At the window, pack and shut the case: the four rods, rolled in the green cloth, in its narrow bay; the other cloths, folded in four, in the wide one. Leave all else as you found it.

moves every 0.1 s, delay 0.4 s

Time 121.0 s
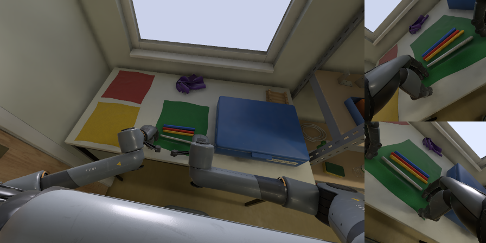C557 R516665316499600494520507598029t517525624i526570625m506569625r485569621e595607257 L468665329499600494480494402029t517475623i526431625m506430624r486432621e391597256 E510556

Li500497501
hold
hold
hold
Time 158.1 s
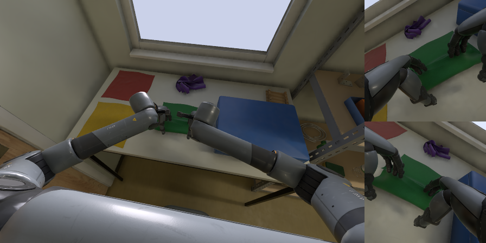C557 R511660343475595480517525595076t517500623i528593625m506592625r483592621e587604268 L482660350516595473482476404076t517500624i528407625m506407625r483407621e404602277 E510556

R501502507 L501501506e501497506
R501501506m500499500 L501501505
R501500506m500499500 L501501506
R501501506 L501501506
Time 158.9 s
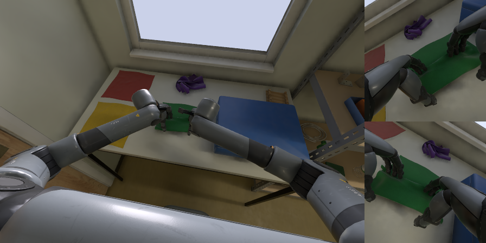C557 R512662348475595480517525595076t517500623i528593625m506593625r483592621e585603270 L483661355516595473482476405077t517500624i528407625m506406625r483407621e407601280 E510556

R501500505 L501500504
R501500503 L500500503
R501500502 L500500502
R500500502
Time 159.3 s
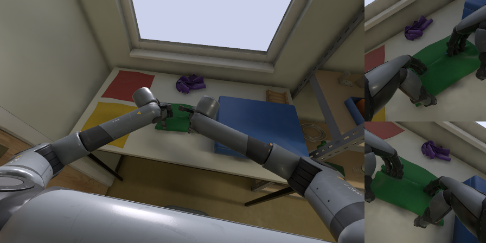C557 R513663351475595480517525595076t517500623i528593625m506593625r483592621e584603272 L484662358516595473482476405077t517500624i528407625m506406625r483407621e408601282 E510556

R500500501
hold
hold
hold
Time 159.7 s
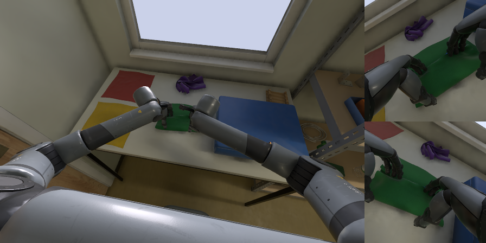C557 R513663353475595480517525595076t517500623i528593625m506593625r483592621e583603272 L484662359516595473482476405077t517500624i528407625m506406625r483407621e409601283 E510556

hold
R500497500 L500498501
R500495500 L500495501
R500492501 L500491501
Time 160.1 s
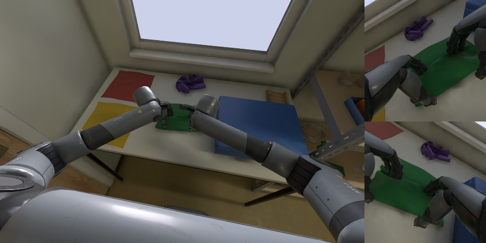C557 R513663353475595480517525595076t517500623i528593625m506593625r483592621e583602272 L484662359516595473482476405077t517500624i528407625m506406625r483407621e409601283 E510556

R500489501 L500488501
R501486502e504494505 L500486503499500500500
R502486503499500500500 L500486504498500501500
R504487505496500500500 L499487506496500502500
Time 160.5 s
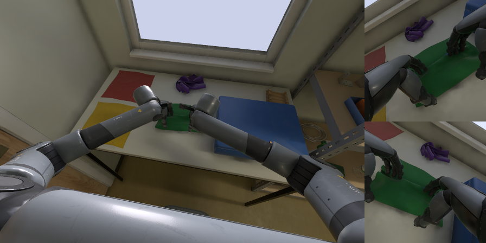C557 R513661353475595480517525595076t517500623i528593625m506593625r483592621e583602272 L484660359516595473482476405077t517500624i528407625m506406625r483407621e409601283 E510556

R505487506493499499500 L498488508494501503500
R507490507491499499500 L496490510492501504500
R508493507490499499500 L495492510491501504500
R508494507490499499500 L495494509491501504500
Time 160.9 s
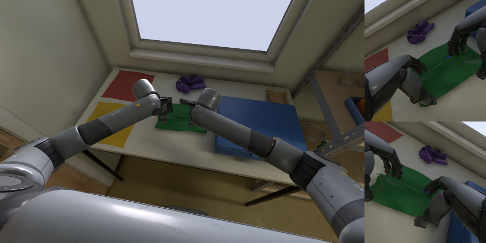C557 R514656354475594479517526595076t517500623i528593625m506593625r483592621e585600274 L484655360515595471483474405077t517500624i528407625m506406625r483407621e408599285 E510556

R508495506491499499500 L495496508491501504500
R508496506491499499500 L495497508491501504500
R508497506490499499500 L496497508491501504500
R507499505491499499500 L496499507492501504500
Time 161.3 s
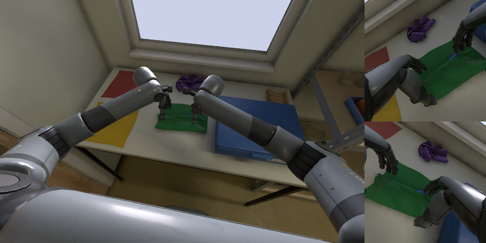C557 R517652356477591466516538591076t517500623i528593625m506593625r483592621e583596279 L482651364510591460483462409077t517500624i528407625m506406625r483407621e412596292 E510556

R506500504493499499500 L496500506493501504500
R505499503495499500500 L497500504495501503500
R503499502496499500500 L498499503497501502500
hold
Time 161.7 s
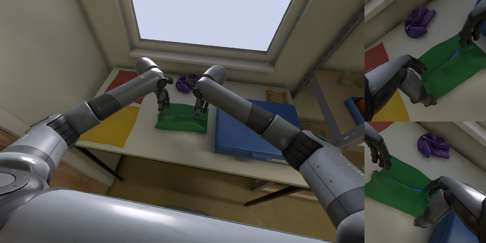C557 R520650359478585453515551585076t517500623i528593625m506593625r483592621e580592284 L480649367504585448485449415077t517500624i528407625m506406625r483407621e417593299 E510556

hold
hold
R501500500
hold
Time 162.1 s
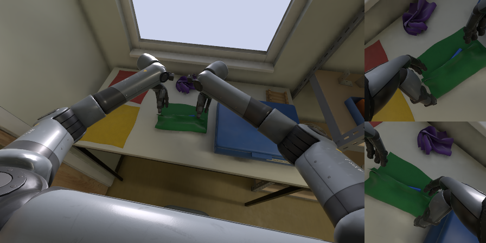C557 R522650359479582446514557581076t517500623i528593625m506593625r483592621e576589287 L478649369500582442485443419077t517500624i528407625m506406625r483407621e421590303 E510556

R501500500
R501500500
R501500500
hold
hold
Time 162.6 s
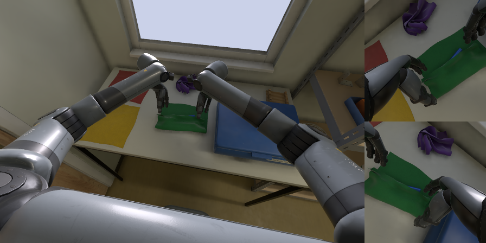C557 R522650359479582446515557581076t517500623i528593625m506593625r483592621e576589287 L478649369500582442485443419077t517500624i528407625m506406625r483407621e422590303 E510556

R500500499502500500500t500498500i500502500m500503500r500503500 L500500499501499499500t500503500i500497500m500497500r500497500
R500500499504500500500t500492500i501508500m500508500r499509500 L500499498503499499500t500509500i501491500m500492500r499492500
R499499498506500500500t500489499i501511499m500512500r499510500 L500499496506499498500t500511499i501489499m500489499r499489500
R499499496508500500500r499509499 L501500494509499497500r499491500
R499499495510500500500 L500500493511499497500
R498499495511500500500 L501500492512499496500
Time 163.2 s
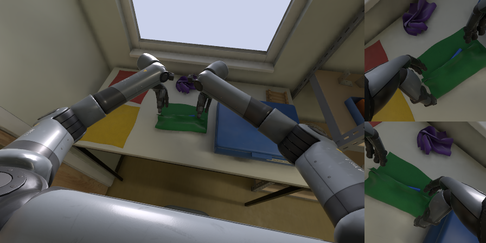C557 R522650359479582447515556581077t516500623i528593625m506593625r483593621e577589287 L478649369500582443485443419078t517500624i528407625m506406625r483406621e421591302 E510556

R498500495511500500500r500501500 L501500492512498496500
R498500495511499500500e514505489 L501501492512498496500
R498500495511499500500 L501502492512499496500
R498500496511500500500 L501503492512499496500
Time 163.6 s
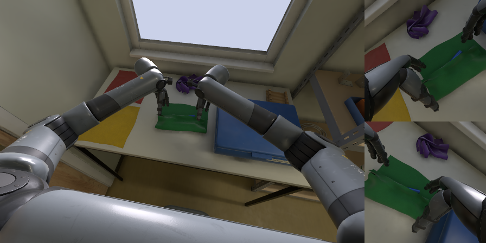C557 R522650359480587455515548587096t516490623i529604624m506604625r482603621e582592283 L479649367504587451485452413096t517511623i529396624m506396624r482396621e415593297 E510556

R496500495511500500500 L502503492512498496500e488505480
R496500495512500500500 L502504492512498496500
R495502495512499500500 L502506491512498496500
R495502496511499500500 L503507491512499496500
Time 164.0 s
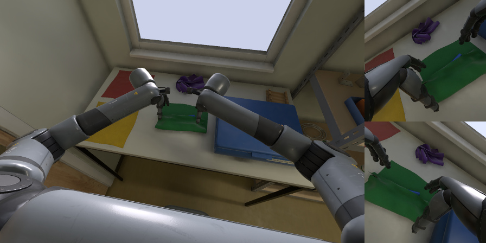C557 R521650357480594472514531594096t516489622i529604624m506605625r482605621e587595278 L479650364511595471485472405096t517511622i529396624m506395624r482395621e408596288 E510556

R494502496511500500500 L505510492511499497500
R492503496511500500500 L506514493509499497500
R489505498509499501500 L505518496505499498500
R487507499506499501500 L504518498
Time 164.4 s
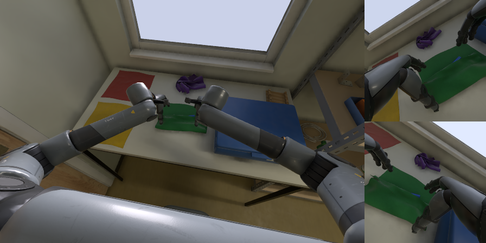C557 R519650356480597489513514598096t516489622i529604624m506605625r482605621e590598272 L480652361517598489486491401096t517511622i529396624m506395624r482395621e403599279 E510556

R490510500503500500500 L503517499
R493511501 L502515500
R495509501 L502512500
R498506501 L501508499
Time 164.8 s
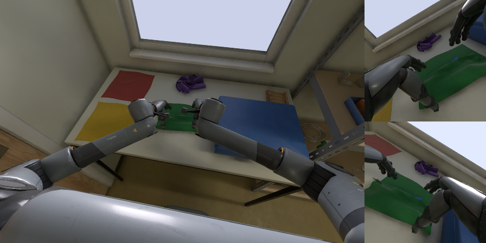C557 R516651355480598504513498599096t516489622i529604624m506605625r482605621e590602268 L482657359521598501488504401096t517511622i529396624m506395624r482395621e404604271 E510556

R499503500
L500501500
hold
hold
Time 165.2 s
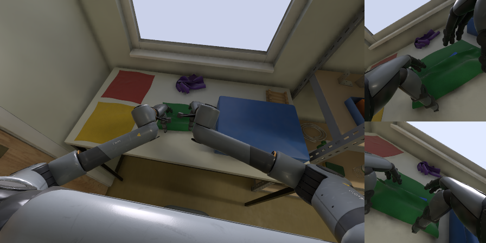C557 R512656355480598507513496599096t516489622i529604624m506605625r482605621e587604267 L484664359521598501488504401096t517511622i529396624m506395624r482395621e407607270 E510556

hold
hold
hold
R499499500
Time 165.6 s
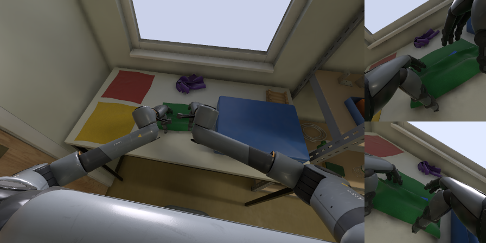C557 R512656355480598507513496599096t516489622i529604624m506605625r482605621e587605267 L484665359521598502488504401096t517511622i529396624m506395624r482395621e407607270 E510556

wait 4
L500501500
L500502500
L500503500
L500503499501501500500
L500502499
L500501500
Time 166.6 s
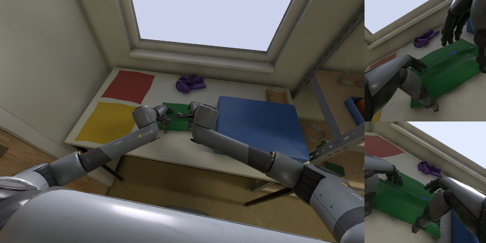C557 R512656355480598507513496599096t516489622i529604624m506605625r482605621e586605268 L484665359521598502488504401096t517511622i529396624m506395624r482395621e407607270 E510556

hold
hold
hold
L500500498t500496502i499508501m500507501r501506500
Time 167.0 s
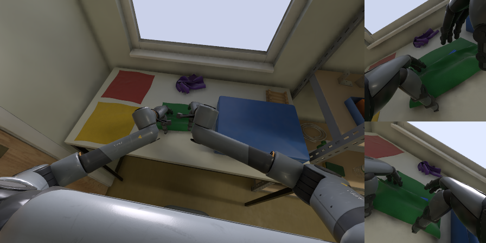C557 R512656355480598507513496599096t516489622i529604624m506605625r482605621e586605268 L484666359521598502487505401096t517511622i529396624m506395624r482395621e407608269 E510556

L500500497t500490501i499514500m500512500r501511500
L499500496t500488501i499513500m500513500r501512500
L499499496t500489501i499510500m500512500r501512500
L499500497m500505500r500505500
L500500497i500503500m500504500r500505500
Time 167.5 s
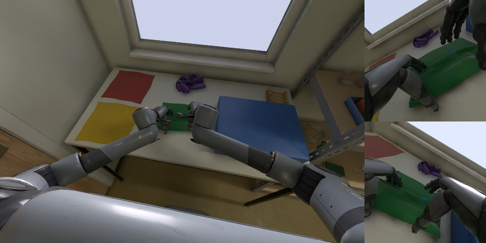C557 R512656355480598507513496599096t516489622i529604624m506605625r482605621e586605267 L484666358521598502487505401094t517510623i528400625m506398625r482398621e407608269 E510556

L500500496t500497498
L499500496t500503499i500502500m500502500r501506500
L499501496501499499500t500497500i499507500m500504500r501509500
L500500496t500499500i500500501m500501500r500499500
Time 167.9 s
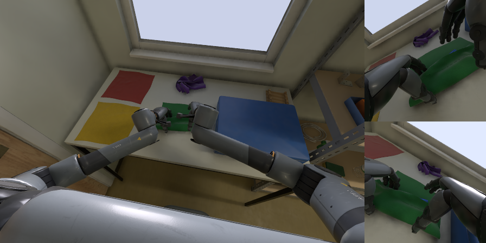C557 R512656355480598507513496599096t516489622i529604624m506605625r482605621e586605268 L483666357521598502487505401069t517498625i527413625m506411624r484410621e407608268 E510556

L500500496500500500500t500497500i500501500r500501500
L500501497t500492500i500503500m500502500r500503500
Lt501489500i499507499m500504500
hold
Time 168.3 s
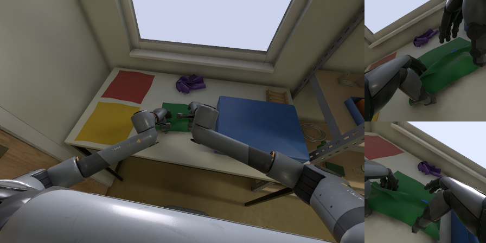C557 R512656355480598507513496599096t516489622i529604624m506605625r482605621e586605267 L483666356522598503488506401067t517497624i527415625m506413624r484416621e406608266 E510556

Lt500494500i500506500m500503500r500504500
Lm500503500r500505500
Lt500498500
Lt500499500r500503500
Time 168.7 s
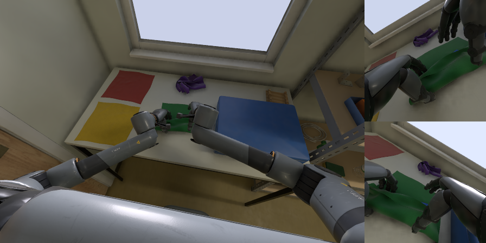C557 R512656355480598507513496599096t516489622i529604624m506605625r482605621e586605268 L483666355522598503488506401058t517491624i527417625m506416624r484419621e406608265 E510556

Li500503500
R501500499499500500500 Lt500499500
R502498498497500499500 Lr500501500
R504497496495501498500 Lt500500499
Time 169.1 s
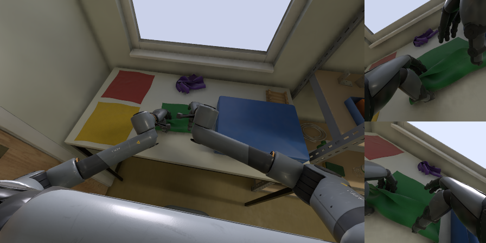C557 R512656355480598507513496599096t516489622i529604624m506605625r482605621e586605268 L483666355522598503488506401053t517489624i527419625m506419624r485424621e406608265 E510556

R505496495493501498500
R506496493490501497500e502492509
R507495491488502496500e501491511 Lm500501500r500501500
R507495489488502496500
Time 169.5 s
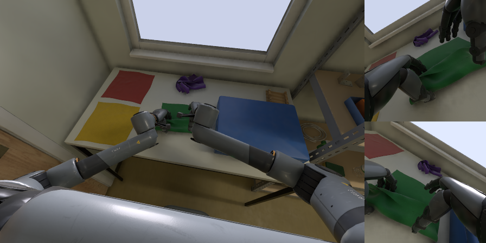C557 R512656355481598504513498599096t516489622i529604624m506605625r482605621e587604268 L483666355522598503488506401054t517490624i527419625m506420624r485425621e406608266 E510556

R507497487488501497500
R507498486491501497500
R507499485494501498500
R505501484497500499500
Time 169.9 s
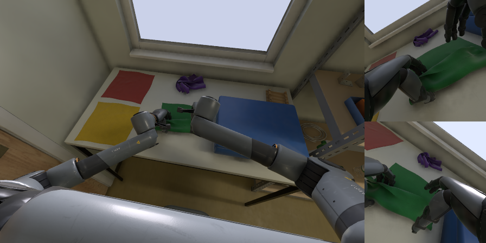C557 R516654351485598490516513598096t516489622i529604624m506605625r482605621e587601271 L483666355522598503488506401054t517491623i527420625m506420624r485426621e406608265 E510556

R503504484
R502507484
R501509485
R500511489
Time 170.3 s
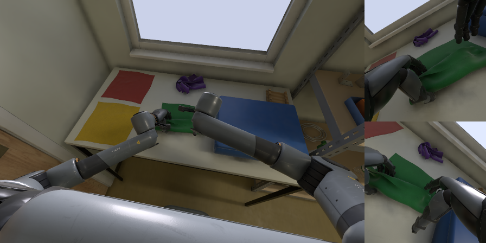C557 R519653344488597478518523596096t516489622i529604624m506605625r482605621e589600271 L483666355522598503488506401054t517491623i527420625m506420624r485426621e406608265 E510556

R500512493
R500511497
R500508499
R500505500
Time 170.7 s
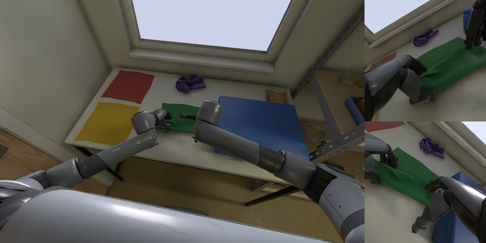C557 R519657337489597478517524596096t516489622i529604624m506605625r482605621e591602267 L483666355522598503488506401054t517491623i527420625m506420624r485426621e406608265 E510556

R500502500
hold
hold
hold
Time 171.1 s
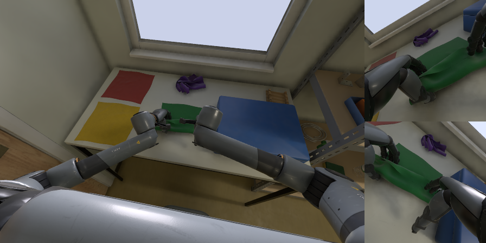C557 R519661336489597478517524596096t516489622i529604624m506605625r482605621e591604265 L483666355522598503488506401054t517491623i527420625m506420624r485426621e406608265 E510556

R500501500
R500502500
R500504501499500499500
R500505502
R501504505e499497504
R500497500e501500500 L501497502500500500500t500503501i501493500m500493500r499492500
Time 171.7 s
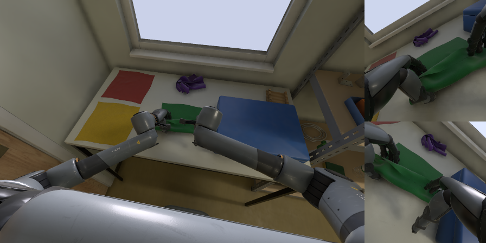C557 R519661336489597478517524596096t516489622i529604624m506605625r482605621e591604265 L483666355522598503488506401054t517491623i527420625m506420624r485426621e406608265 E510556

R499494498501500500500 Lt500504501r499489500
Lr499489500
R501505497499500500500 Lr499493500
hold
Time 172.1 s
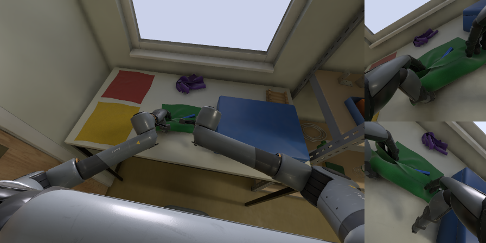C557 R520663338490597477518524595096t516489622i529604624m506605625r482605621e590604266 L483666355522598503487506401053t517490623i526421625m506420625r485426621e406608265 E510556

hold
L500500500
hold
hold
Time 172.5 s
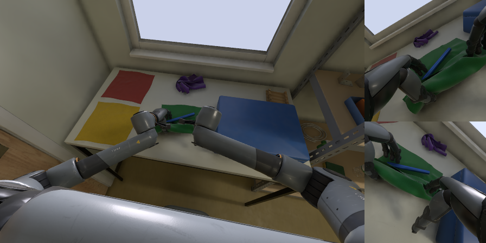C557 R519661337489597478517523596096t516489622i529604624m506605625r482605621e590604265 L483665355522598504487507401065t517494624i527413625m506413624r484414621e406608266 E510556

hold
hold
Ri500499500
Ri500498501
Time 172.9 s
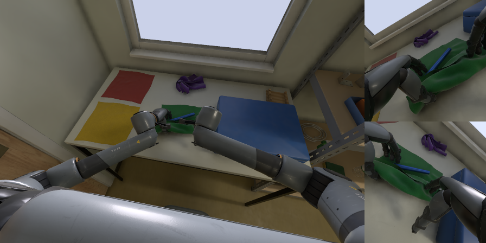C557 R519661337489597478517523596096t516489622i529604624m506605625r482605621e590604265 L483665355522598504487507401065t517494624i527413625m506413624r484413621e406608266 E510556

Ri500496501
Ri499495501 Lt500501500i500498500m500498500r500498500
R500501500i500498501 L500499500t500505500i501494500m500494500r499494500
R500498500i500503500 L500498500m500494500
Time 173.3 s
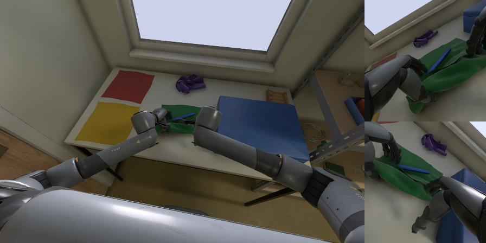C557 R519661337489597478517523596096t516489622i529604624m506605625r482605621e590604265 L483665355522598504487507401065t517494624i527413625m506413624r484413621e406608266 E510556

R501496500 L500497499
R501495500i500502499 L500495499
R501494500 L500494499
R501494500 L500494499
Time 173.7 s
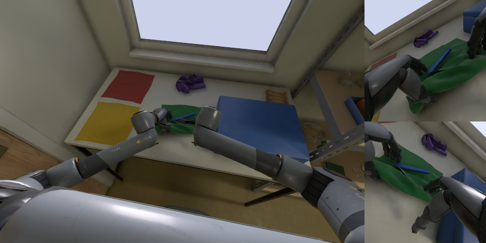C557 R519661337489597478517524596096t516489622i529601625m506605625r482605621e590604265 L483665355522598504487507401071t517497624i528409625m506410625r484410621e406608266 E510556

R501494500 L500494499
R501494500 L500494500
R500494500 L500494500
R500494500 L499494500
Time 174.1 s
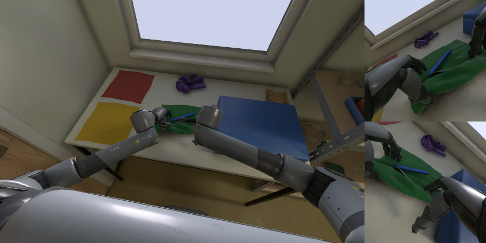C557 R519660337489597478517524596096t516489622i529601625m506605625r482605621e591604265 L483663355522598504487507401076t517499624i528407625m506407624r483407621e405608266 E510556

R500494500 L499494501
R501494500 L499494501
R501494500 L499494501
R501494500 L499494501
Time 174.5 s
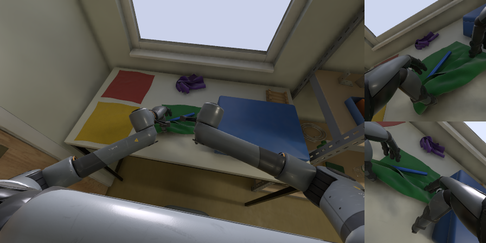C557 R520657337489597478517524596096t516489622i528600625m506605625r482605621e592603265 L483660355522598504487507401076t517499624i528407625m506407624r483407621e405607266 E510556

R500494500 L499495501
R500496500 L499496501
R500497500 L499497501
hold
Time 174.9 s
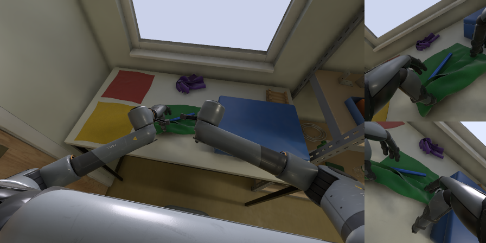C557 R520654337489597478517524596096t516489622i528600625m506605625r482605621e592603266 L483658355522598504487507401076t517499624i528407625m506407624r483407621e404606266 E510556

L500499500
hold
hold
R501499502t500502501i500500499m500497500r500497500 L500499501499500501500
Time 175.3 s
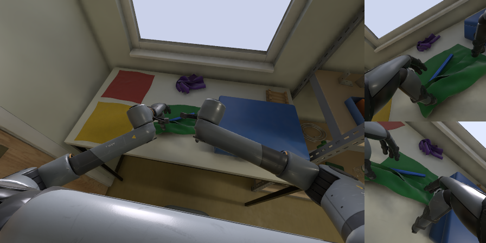C557 R520652337489597478517524596096t516489622i528600625m506605625r482605621e592602266 L482656355522598504487507401076t517499624i528407625m506407624r483407621e403605267 E510556

R502499505499500500500t500508501i500498499m500492500r501491500 L499498503497501502500
R502499508497500500500t500511501m500488500r501489500 L497497505495501503500
R502499510496500500500t500505501m500495500r500495500 L496497507493501504500
R503498512496499499500i500498499m500495500r500496500 L495495509492502505500
R504498514496499499500i500495500 L495494509491502506500
R504497515496500500500 L495494510490502506500
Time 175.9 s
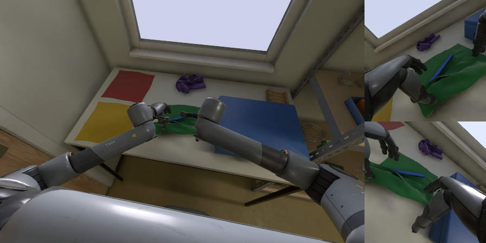C557 R521652338489597477517524595093t516491623i528598626m506602625r483601621e592602267 L482656356520598502487505401076t517499624i528407625m506407624r483407621e403605269 E510556

R504498515496500500500t500501499 L495494510490502506500
R504497515496499499500t500502499 L494494510490502506500e506487524
R504497515496499499500t500503500 L494494509490502506500
R504498515496500500500t500501500i500499500m500499500 L494494509490501506500
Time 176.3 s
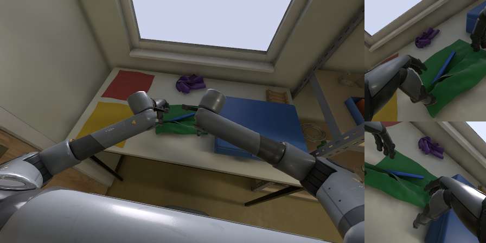C557 R522652343490595471517530594081t516497625i528595625m506594625r483594621e590600271 L480654359513599490484492402076t517499624i528407625m506407624r483407621e404601277 E510556

R504498514496500500500t500505501i500496501m500498500 L495495509490501506500
R504498513497500499500t500501500i500499500m500499500 L496495509491502506500
R503498511497500499500t500505500i500498500m500499500e494491511 L497495508492502505500
R502499508t500499500i500503500m500501500 L497496505494501503500
